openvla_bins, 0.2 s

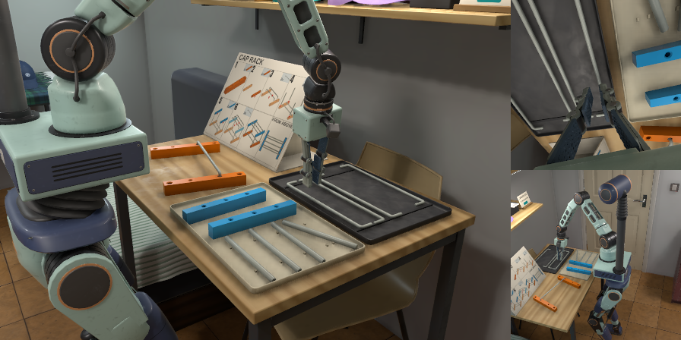R 137 16 1112, 0 84 54, -84 29 -46, 16. Base. Camera 498, 0 -93 -37

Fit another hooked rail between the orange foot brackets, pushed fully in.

127 143 133 128 128 128 27 128 128 128
